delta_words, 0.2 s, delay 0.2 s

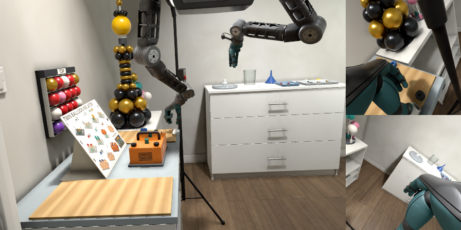R 341 81 1591, 0 100 0, 7 0 100, 96, tips 15 -12 123, 21 106 124, 4 106 125, -13 107 122. L -19 398 1589, -1 100 -1, 84 0 -54, 33, tips 15 -23 124, 24 -71 125, 7 -70 125, -10 -40 66. Base. Camera 476, -1 22 98, 100 6 0

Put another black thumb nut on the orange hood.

R right 0 tipaway 0 L right 7 down 28 away 19 tipaway 0t500500500i500499500r500500500 B500500500
